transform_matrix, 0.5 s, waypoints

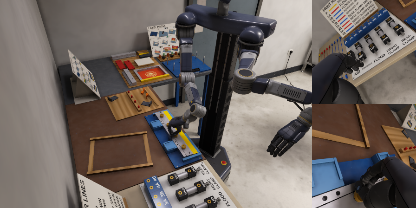R 474 45 57, 1 -1 -100, 31 -95 1, 0, tips 29 54 116, 22 57 124, 6 57 123, -10 43 56, -22 42 51. L 401 560 274, 0 0 -100, -92 38 0, 96, tips 15 12 123, 21 -106 124, 4 -106 125, -13 -107 122, -28 -104 102. Base. Camera 1257 633 1014, -58 -55 -60, -68 73 -1
right matrix: 0.951 0.308 0.008 0.474 0.308 -0.951 -0.005 0.045 0.006 0.007 -1.000 0.057; gripper: 0.000; thumb: 0.029 0.054 0.116; index: 0.022 0.057 0.124; middle: 0.006 0.057 0.123; ring: -0.010 0.043 0.056; little: -0.022 0.042 0.051
left matrix: -0.384 -0.923 -0.004 0.401 -0.923 0.384 -0.002 0.560 0.003 0.003 -1.000 0.274; gripper: 0.096; thumb: 0.015 0.012 0.123; index: 0.021 -0.106 0.124; middle: 0.004 -0.106 0.125; ring: -0.013 -0.107 0.122; little: -0.028 -0.104 0.102
base: 0.000 0.000 0.000

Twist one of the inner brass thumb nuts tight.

right matrix: 0.951 0.308 0.005 0.474 0.308 -0.951 -0.006 0.044 0.003 0.007 -1.000 0.060; gripper: 0.031; thumb: 0.017 0.022 0.124; index: 0.024 0.072 0.125; middle: 0.006 0.072 0.126; ring: -0.010 0.041 0.063; little: -0.021 0.040 0.058
left matrix: -0.384 -0.923 -0.003 0.401 -0.923 0.384 -0.002 0.560 0.003 0.002 -1.000 0.273
base: 0.000 0.000 0.001
